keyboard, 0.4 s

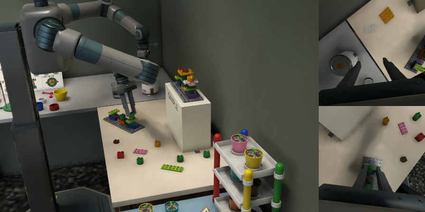R -191 822 1759, 19 96 -20, -73 0 -69, 30. L -121 734 2107, 0 100 0, -22 0 -98, 80. Base. Camera 911, -2 41 91, 100 5 0

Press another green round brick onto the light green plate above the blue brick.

R> f2 s1 e1 x30
